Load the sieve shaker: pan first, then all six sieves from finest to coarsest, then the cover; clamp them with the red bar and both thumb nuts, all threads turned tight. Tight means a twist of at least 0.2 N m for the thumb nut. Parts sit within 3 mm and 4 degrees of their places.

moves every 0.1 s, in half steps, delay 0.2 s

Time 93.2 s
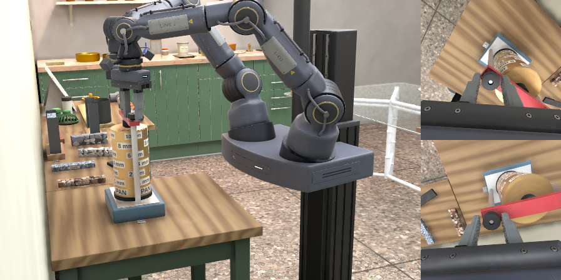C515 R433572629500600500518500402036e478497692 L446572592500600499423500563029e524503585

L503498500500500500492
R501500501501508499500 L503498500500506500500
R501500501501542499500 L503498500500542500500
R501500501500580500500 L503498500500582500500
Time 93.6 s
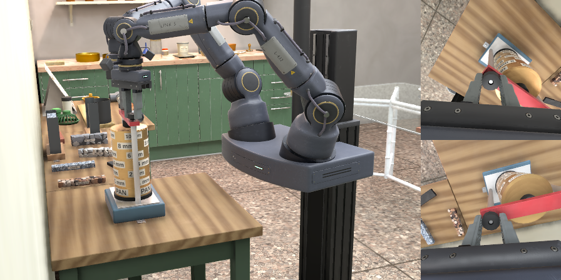C515 R433572629500600500518500402029e478497692 L446572592500600500423500563028e524503585

R501500501500604500500 L503498500501606499500
R501500501500614500500 L503498500501612499500
R501500501501616501500 L501498501500614500500
R501500501500614500500 L501498501500614500500
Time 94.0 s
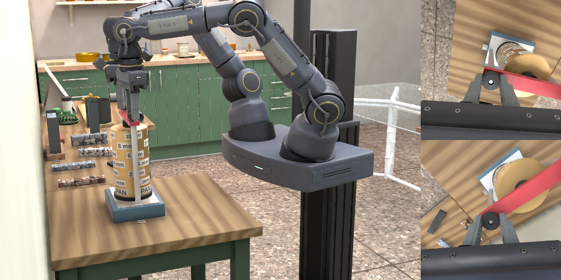C515 R433572629500600500470500405029e480496690 L446572592500600500462500592028e524504583

R501500501500614500500 L501498501500614500500
R501500501500616500500 L501498501500616500500
R501500501500616500500 L503498503500616500500
R501500501500616500500 L503498503500616500500
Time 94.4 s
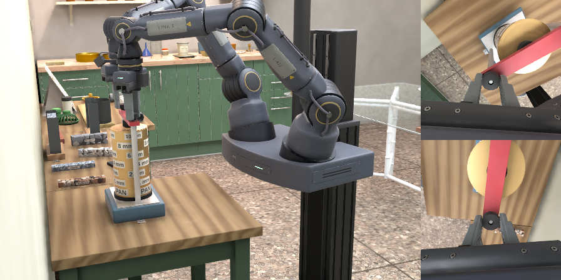C515 R433572629500600500409500458029e483494687 L446572592500600500541500591028e523506578

R501500501500614500500 L503498503501614499500e492520476
R501500501500616500500 L503498503501616499500
R501500501500612500500 L503498503500612500500
R501500501500614500500 L503498503500614500500
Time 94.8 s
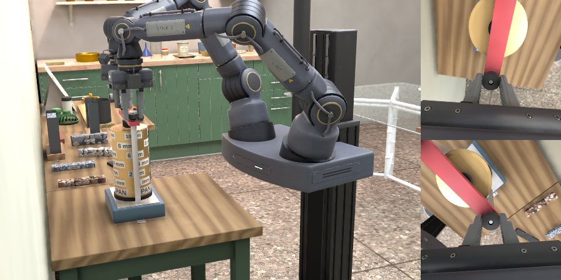C515 R433572629500600500408500540029e485493684 L446572592500600500596500529028e522509574

R501500501500616500500 L503498503501616499500
R501500501500614500500 L504498504501614499500
R501500501500610500500 L504498504500610500500
R501500501500600500510 L506498503499600499510
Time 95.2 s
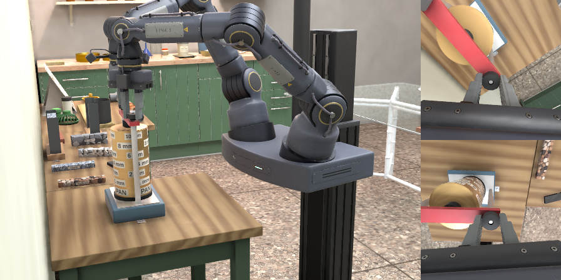C515 R433572629500600500467500594029e488491681 L446572592500600500587500450028e522512570

R501500501500562500507 L506498503499564499508
R501500501500524500500
R503498500500504500500
hold
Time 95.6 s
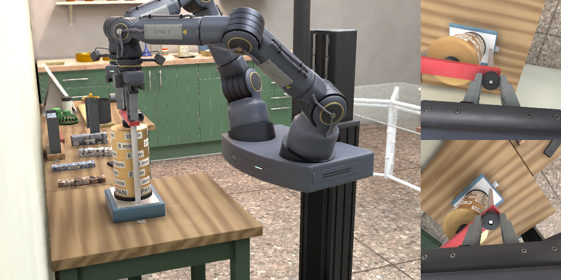C515 R433572629500600500532500595034e490491679 L446572592500600500537500407028e521514568

L503498500500500500500
hold
hold
hold
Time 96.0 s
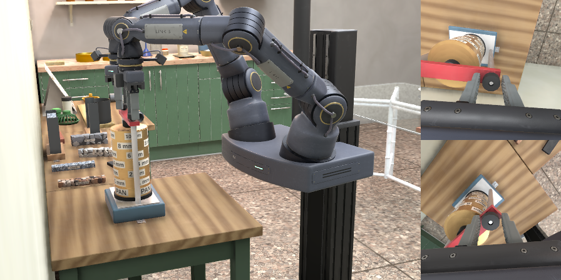C515 R433572629500600500534500594036e490491678 L446572592500600500535500406036e521514568

R504498501500458500500 L503500500500458500500
R504498501500414500500 L503500500500414500500
R501500501500394500500 L501498501500394500500e500494511
R501500501500388500500 L501498501500388500500
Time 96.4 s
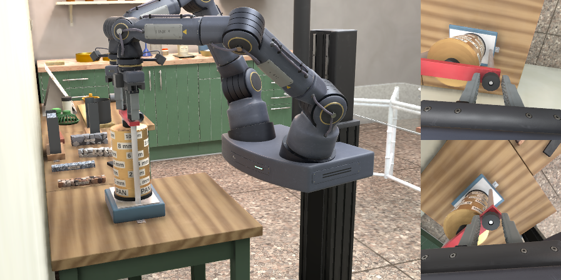C515 R433572629500600500523500597036e490491679 L446572592500600500546500411036e521514568

R501498501500388500500 L503498500500388500500
R503498500500386500500 L503498500500386500500
R503498500500386500500 L503498500500386500500
R503498500500386500500 L503498500500384500500
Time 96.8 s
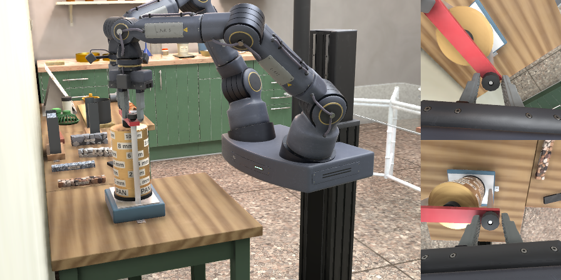C515 R433572629500600500447500585036e487492682 L446572592500600500595500470036e522511571

R503498500500384500500 L501498501500384500500
R503498500500388500500 L503500500500388500500
R501500501500386500500 L503498500500386500500
R503500500500386500500 L503498500500386500500
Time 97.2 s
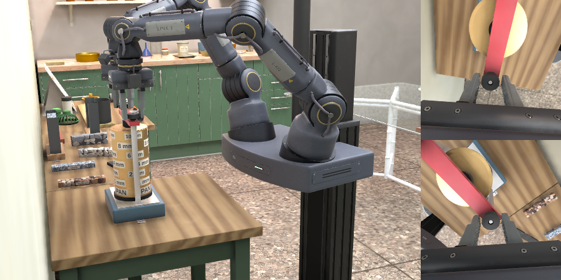C515 R433572629500600500402500518036e484493685 L446572592500600500586500550036e523508575

R503498500500384500500 L501498501499384501500
R503498500500384500500 L503498500499384501500e499494516
R501498501500386500500 L503498500500386500500
R503500500500388500500 L503500500500390500500
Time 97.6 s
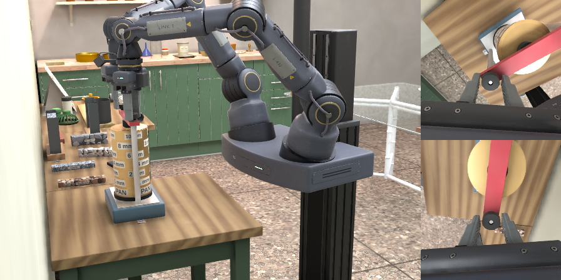C515 R433572629500600500420500440036e482495688 L446572592500600500521500598036e523506580

R501500499500390500500 L503500500500392500500
R503498500500402500500 L503498500500400500500
R503498500500440500500 L503498500500438500500
R503498500500478500500
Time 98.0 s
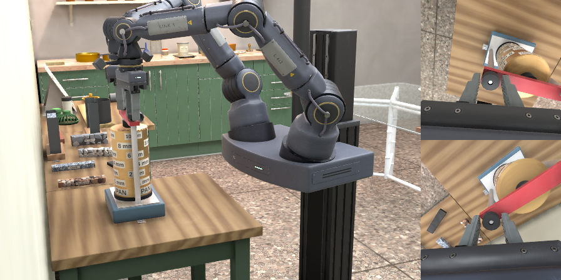C515 R433572629500600500491500400036e479497691 L446572592500600500443501582036e524504584

hold
R503498500499500501485 L503498500501500501485
R503498500
hold
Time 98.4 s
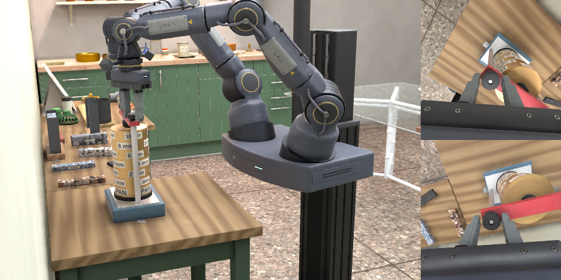C515 R433572629500600500518500402036e478497691 L446572592500600500423501564036e524504585

hold
hold
hold
R501498501500508500500 L503500500500508500500
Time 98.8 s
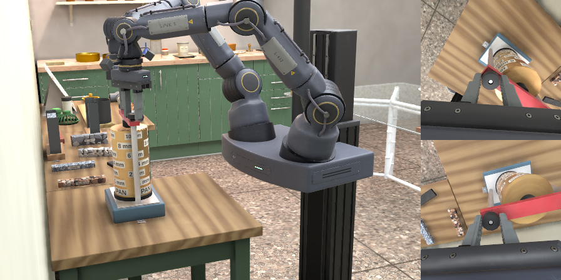C515 R433572629500600500518500402029e478497692 L446572592500600500423500563029e524504585

R501498501500542500500 L503500500500542500492
R501498501500582500500 L503500500500580500500
R501498501500606500500 L503500500500604500500
R501498501500614500500 L503500500500612500500
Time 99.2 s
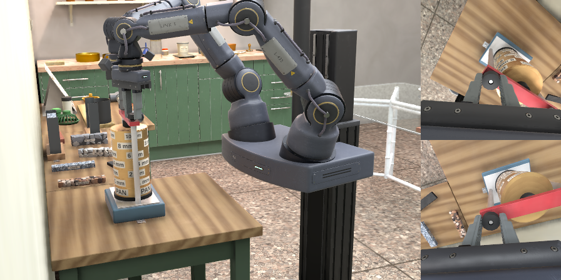C515 R433572629500600500506500400029e478497691 L446572592500600500431500572028e524504584

R501498501500614500500 L501500501500614500500
R501498501500616500500 L501500501500616500500
R501498501500614500500 L501500501500614500500
R501498501500612500500 L501500501500612500500
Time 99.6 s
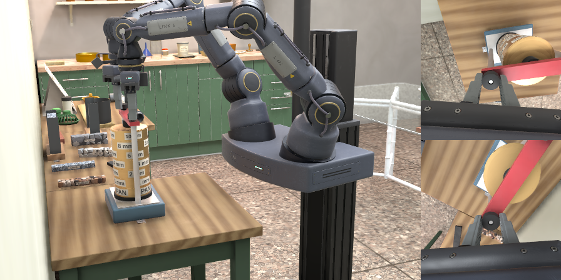C515 R433572629500600500433500425029e481495689 L446572592500600500502500600028e523506580

R501498501500614500500 L501500501500614500500
R501498501500616500500 L503500503500616500500
R501498501500616500500e515492479 L503500503500616500500
R501498501500614500500 L503500503500614500500
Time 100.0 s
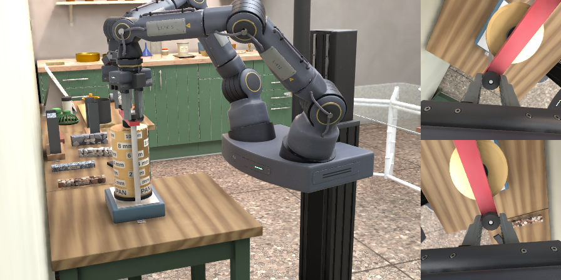C515 R433572629500600500400500498029e484494686 L446572592500600500575500566028e523508576

R501498501500612500500 L503500503500612500500e491520478
R501498501500614500500 L504500504500614500500
R501498501500614500500 L504500504501614499500
R501498501500612500500 L504500504501614499500
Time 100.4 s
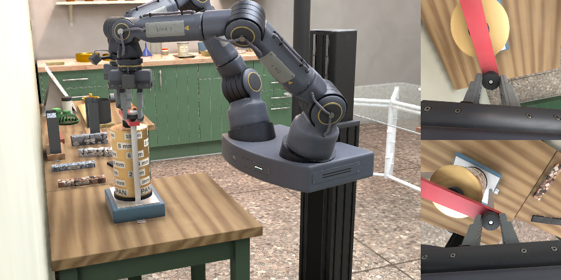C515 R433572629500600500432500573029e487492682 L446572592500600500599500489028e522511572

R501498501500610500500 L504500504500610500500
R501498501499598501510 L506500503500598500510
R501498501499562501507 L506500503500562500508
hold
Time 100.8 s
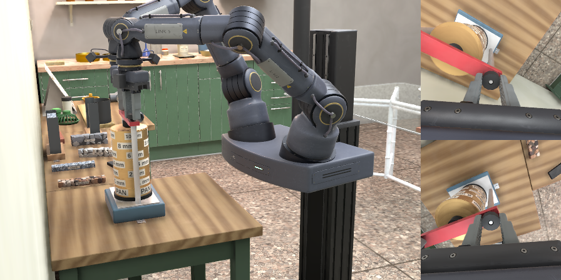C515 R433572629500600500507500600029e489491679 L446572592499600500560500420028e521514569

R501498501500504500500
hold
hold
L501498501500500500500
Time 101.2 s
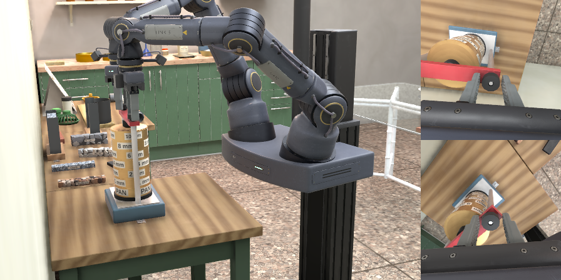C515 R433572629500600500534500594038e490491678 L446573592500600500535500406036e521515567

hold
hold
hold
R503498500500458500500 L503498500500458500500
R503498500500414500500 L503498500500416500500
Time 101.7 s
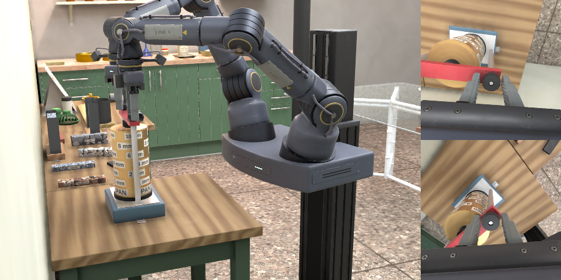C515 R433572629500600500534500594036e490491678 L446573592500600500535500407036e521515568

R501498501500392500500 L503498500500392500500
R503500503500388500500 L503498500500388500500
R503500500500386500500 L503498500500384500500e499492513
R503498500500388500500 L503498500500388500500
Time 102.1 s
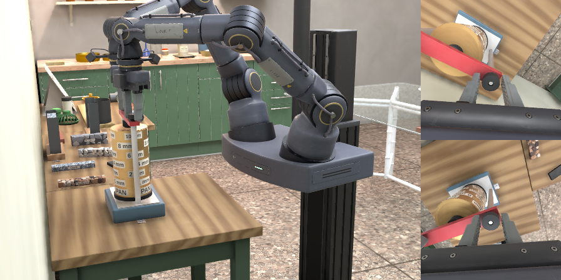C515 R433572629500600500486500599036e489491680 L446572592500600500575500434036e521513570

R503498500500388500500 L501498499500388500500
R503498500499386501500 L503498500500386500500
R503498500499388501500 L501498501500388500500
R501498501500386500500 L503500500500386500500
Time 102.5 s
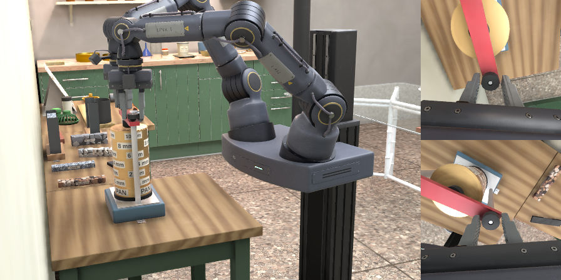C515 R433572629500600500417500556036e486492683 L446572592500600500599500512036e522510573

R503500500500386500500 L503500500500386500500
R503500500500386500500 L503500500500386500500
R503498500500384500500 L501498501500384500500
R501498501501388501500 L503498500500388500500
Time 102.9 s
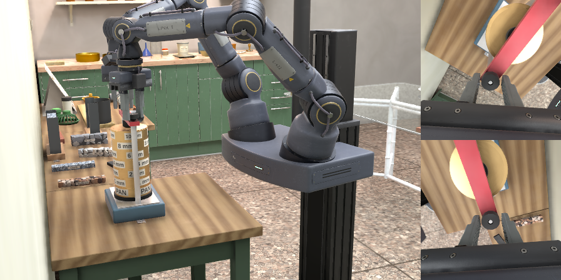C515 R433572629500600500403500477036e483494687 L446573592500600500559500581036e523507577

R503498500500388500500 L503498500500388500500
R503500500500388500500 L503498500500388500500
R503500500500390500500 L503498500500390500500
R503498500500398500500 L503498500500400500500e499496513
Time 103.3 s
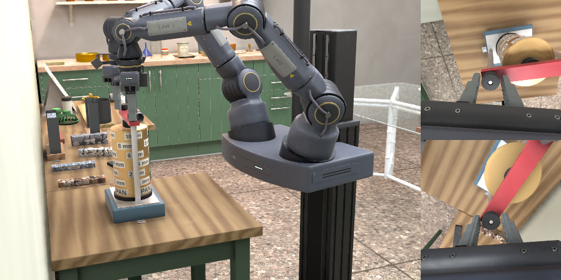C515 R433572629500600500451500413036e480495689 L446573592500600500480500598036e523505582

R503498500499438501500 L503498500500438500500
R501498499499476501500
hold
R503498500500500500485 L503500500499500501485
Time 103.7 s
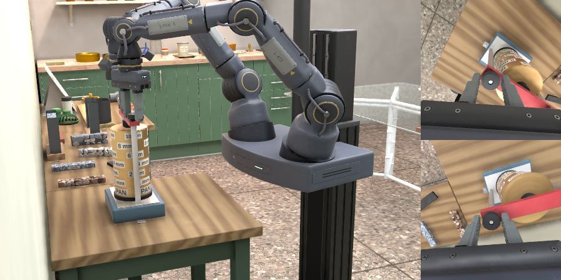C515 R433572629500600500516500401036e478497691 L446572592500600500424500564036e524504585

hold
hold
hold
hold
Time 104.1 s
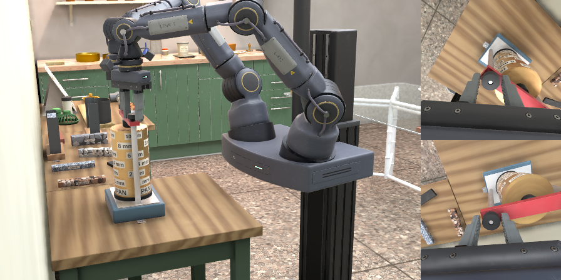C515 R433572629500600500518500402036e478497691 L446573592500600500422500563036e524504585

hold
R501498501500508500500 L503498500500508500492
R501498501500544500500 L503498500500542500500
R501498501500582500500 L503498500500580500500
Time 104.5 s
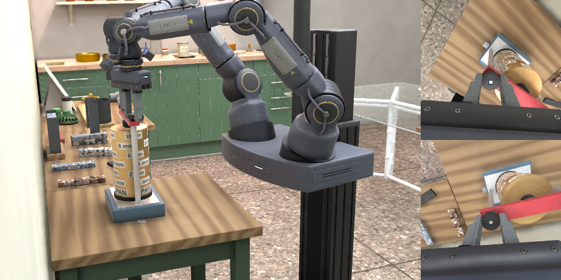C515 R433572629500600500518500402029e478497691 L446573592500600499422500563028e524504585

R501498501500604500500 L503498500501604499500
R501498501500610500500 L503498500501612499500
R501498501500616500500 L501498501500616500500
R501498501500616500500 L501498501500616500500
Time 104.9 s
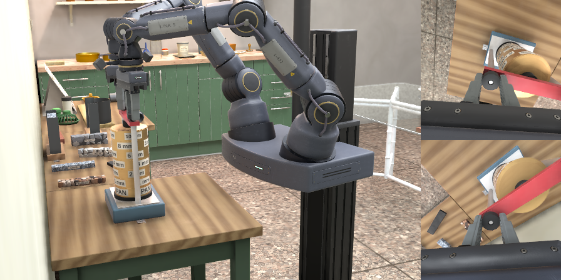C515 R433572629500600500470500405029e480496690 L446573592500600500461500592028e524505582

R501498501500614500500 L501498501500612500500
R501498501500614500500 L501498501500614500500
R501498501500612500500 L501498501501612499500
R501498501500612500500 L503498503501612499500
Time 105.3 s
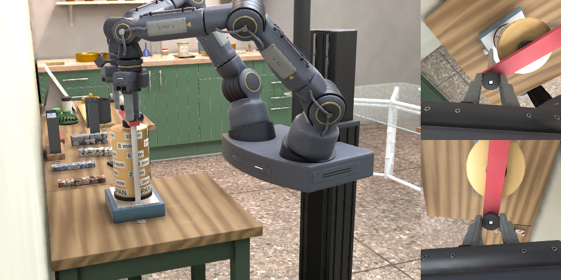C515 R433572629500600500409500459029e483494687 L446573592500600499543501590028e523507578

R501498501500616500500 L503498503500616500500
R501498501500614500500 L503498503500614500500e492520476
R501498501500616500500 L503498503501616499500
R501498501500612500500 L503498503501614499500
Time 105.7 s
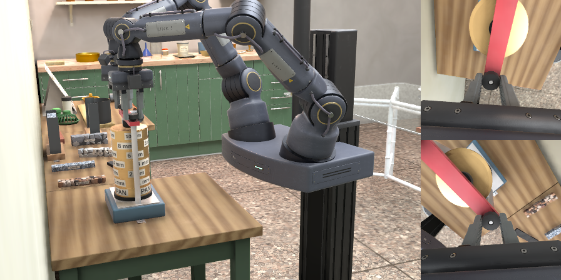C515 R433572629500600500408500539029e485493684 L446573592500600499595500531028e522509574

R501498501500616500500 L504498504501616499500
R501498501500616500500 L504498504500614500500
R501498501500610500500 L504498504500610500500
R501498501500600500510 L506498503500602500510
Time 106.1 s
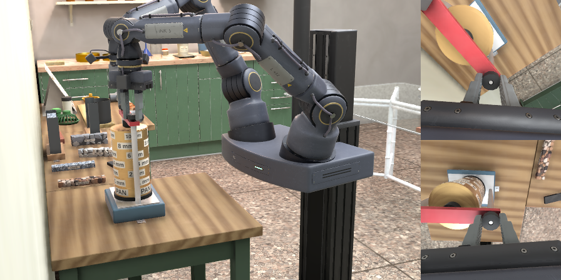C515 R433572629500600500466500594029e488492681 L446573592500600500587500450028e521512570

R501498501499562501507 L506498503499562499508
L506498503500524497500
R501498501500504500500
R501498501500500500500 L501500501500500500500
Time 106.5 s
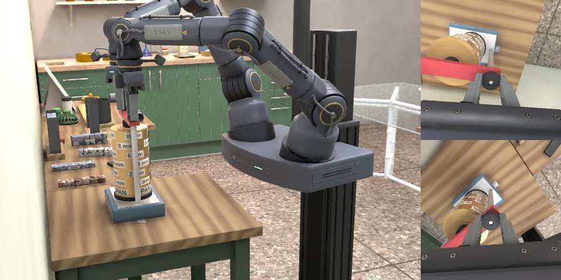C515 R433572629500600500532500595029e490491679 L446573592500600500537500407031e521515568

hold
hold
L503498500
hold
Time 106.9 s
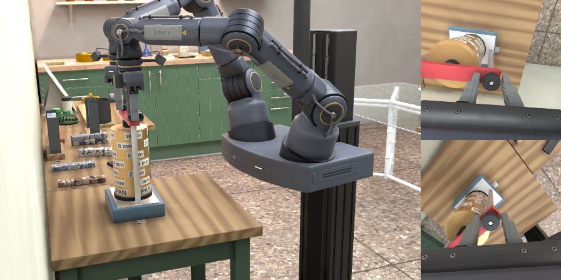C515 R433572629500600500534500594036e490491678 L446573592500600500535500406036e521515568

hold
R503498500500458500500 L503498500500458500500
R503498500500414500500 L503498500500414500500
R501498501500394500500 L501498501500394500500
R503500500500390500500 L503498500500390500500
R503500500500386500500 L503498500499386501500e503490511
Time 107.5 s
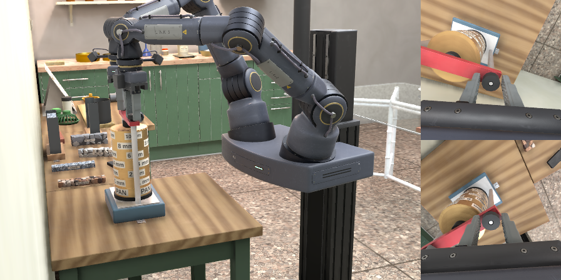C515 R433572629500600500504500600036e489491680 L446573592500600500562500421036e521514569

R503498500500386500500 L503500500499386501500
R501498501500386500500 L503500500500386500500
R501498501500388500500 L503498500500388500500
R503498500500388500500 L500496500500388500500
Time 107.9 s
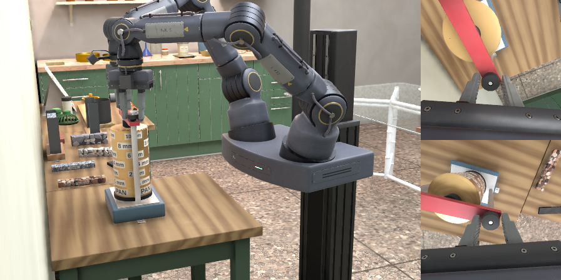C515 R433572629500600500430500572036e486492683 L446573592500600500600500491036e522511572

R503498500500386500500 L503498500500386500500
R503500500500386500500 L503498500500386500500
R503500500500386500500 L503500500500386500500
R503498500499386501500 L501498501500386500500
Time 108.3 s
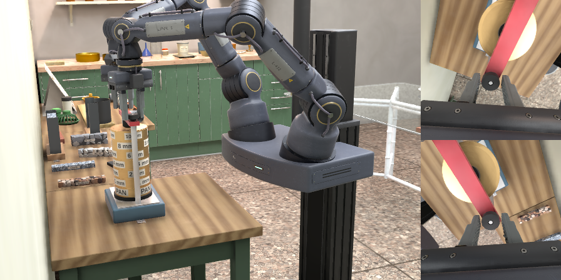C515 R433572629500600500400500497036e483494686 L446573592500600500574500567036e523508576

R503498500499386501500 L503498500500386500500
R501498501500386500500 L503498500499386501500
R503500500500388500500 L503498500499388501500
R503498500500392500500 L503498500500392500500
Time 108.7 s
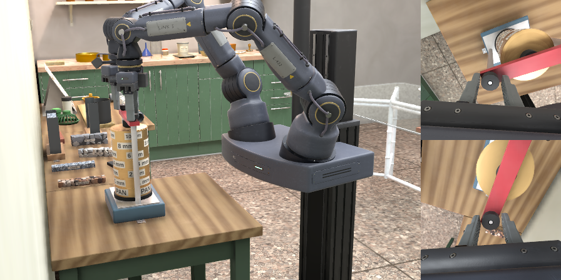C515 R433572629500600500435500424036e481495689 L446573592500600500500500600036e523506580

R503498500500402500500 L503498500501402501500e497498511
R503498500500436500500 L503500500500436500500
L503500500500478500500
R503498500
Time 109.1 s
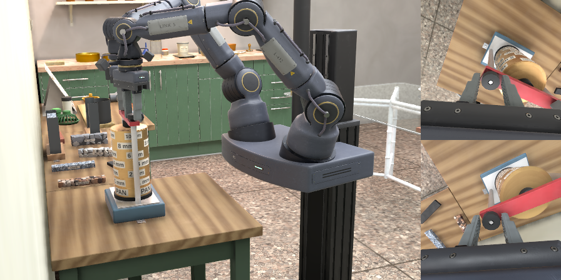C515 R433572629500600500508500400036e478497691 L446573592500600500429500571036e524504585

R503498500499500501485 L504498499500500500485
hold
hold
hold
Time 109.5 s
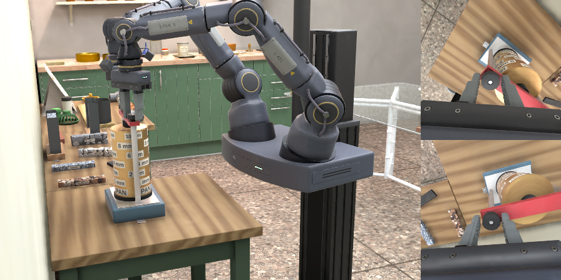C515 R433573629500600500517500402036e478497692 L446573592500600500422500563036e524504585

hold
hold
R501498501503508500500 L503498500500508500500
R501498501503542500500 L503498500500542500492
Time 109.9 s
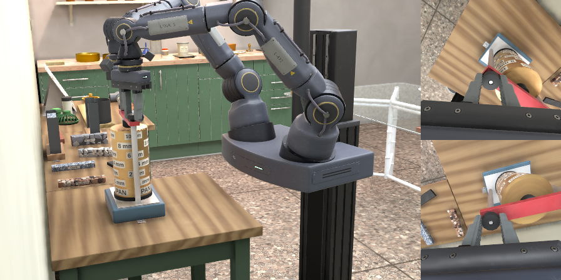C515 R433572629500600499518499402029e478497692 L446573592500600500422500563028e524504585

R501498501500580500500 L503498500500580500500
R501498501500604500500 L503500500500604500500
R501498501501612501500 L503500500500612500500
R501498501500616500500 L501498501500614500500
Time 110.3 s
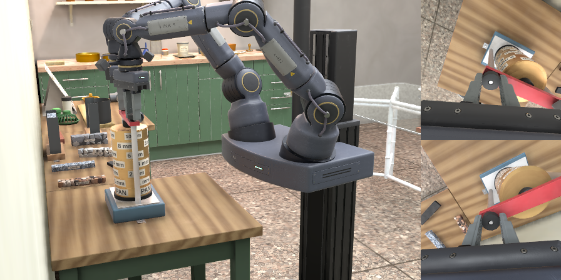C515 R433572629500600500489500401029e479497691 L446573592500600500444500583028e524504583

R501498501500612500500 L501498501500612500500
R501498501500616500500 L501498501500616500500
R501498501500614500500 L501498501500616500500
R501498501500612500500 L501498501500612500500
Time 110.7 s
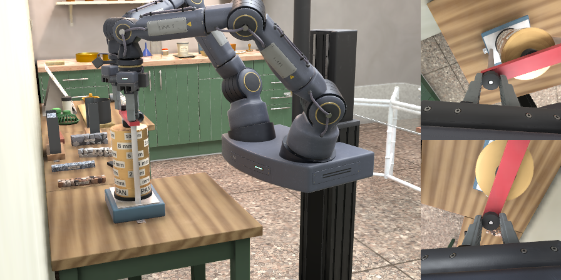C515 R433573629500600500420500440029e482495688 L446573592500600500522500598028e523506579

R501498501500614500500 L503498503501612499500
R501498501500614500500 L503498503501612499500
R501498501500614500500 L503500503500614500500
R501498501500614500500 L503500503500616500500e491520478
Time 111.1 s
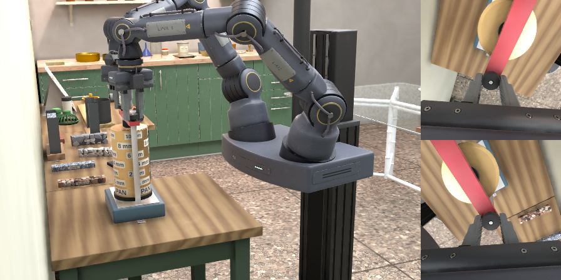C515 R433573629500600500402500520029e484493686 L446573592500600500587500549028e523509575

R501498501500614500500e514494477 L503500503500616500500
R501498501500614500500 L504500504501614499500
R501498501500612500500 L504500504501612499500
R501498501500612500500 L504500504499612499500
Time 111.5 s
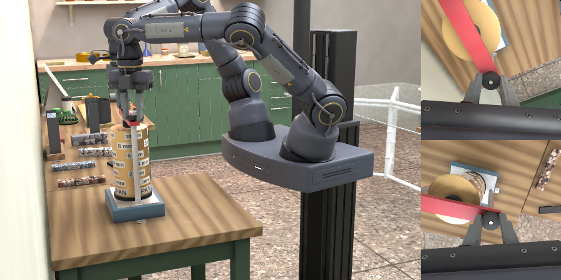C515 R433573629500600500448500586029e487492682 L446573592500600500595500468028e522512571

R501498501500598500510 L506498503499598499510
R501498501500560500507 L506498503500560500508
R501498501500524500500 L506498503501524499500
hold
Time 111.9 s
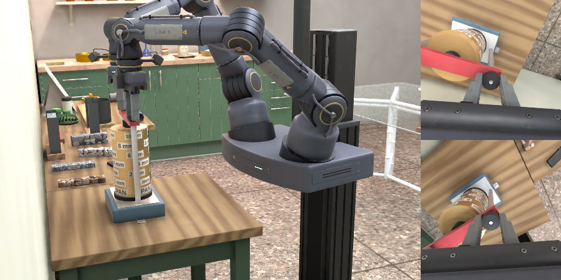C515 R433573629500600500524500597029e490491679 L446573592499600500546500411028e521514568

hold
hold
hold
L501500499500500500500
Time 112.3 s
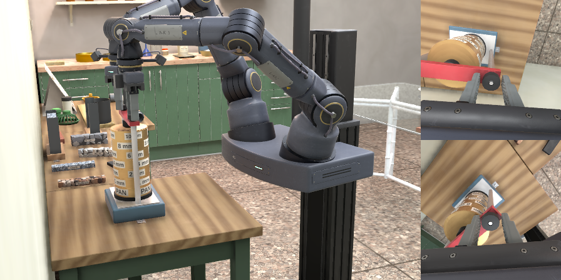C515 R433573629500600500534500594036e490491678 L446573592500600500535500406036e521515567

hold
hold
hold
R503498500500458500500 L501500501500458500500
R503498500500416500500 L501498501500416500500
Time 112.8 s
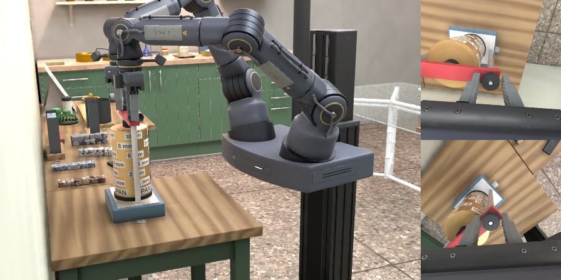C515 R433573629500600500534500594036e490491678 L446573592500600500536500407036e521515567

R501498501500392500500 L503498503500392500500
R504500501500388500500 L503498500500388500500
R503500500500386500500 L503498500500386500500e502492513
R503498500500386500500 L503498500500384500500
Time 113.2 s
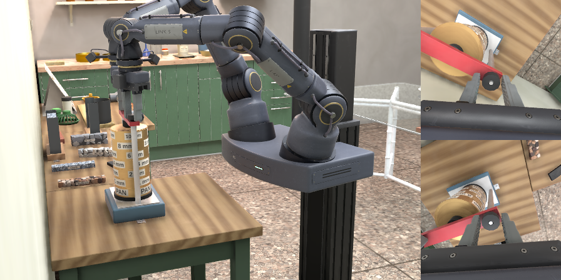C515 R433573629500600500486500599036e488491680 L446573592500600500575500434036e521513569

R501498501500388500500 L503498500500388500500
R501498501500384500500 L503498500500386500500
R503500500500384500500 L503498500500384500500
R503498500500388500500 L503498500499386499500
